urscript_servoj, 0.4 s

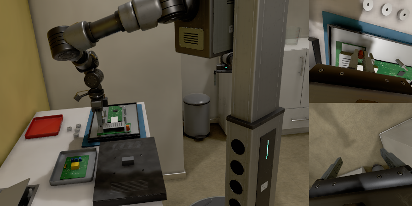R joints 11 10 27 86 20 -101 0, 425 -503 24, 0 0 -100, 74 68 0, 110. L joints 68 49 -103 96 -61 -17 10, 445 367 59, 0 0 -100, 83 -56 0, 14. Torso joints 832. Base. Camera -717 955 645, 73 -57 -37, -63 -77 -6
servoj([0.1875, 0.1686, 0.4653, 1.5049, 0.3462, -1.7596, -0.0014]) # right
rq_move(0) # right
servoj([1.1802, 0.8592, -1.8003, 1.6749, -1.0645, -0.3033, 0.1773]) # left
rq_move(223) # left
set_torso([0.832])
set_base([0.000, 0.000, 0.0000])

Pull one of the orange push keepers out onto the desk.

servoj([1.1902, 0.8633, -1.7965, 1.6874, -1.0785, -0.3000, 0.1876]) # left
rq_move(254) # left
set_base([0.000, 0.000, -0.0001])
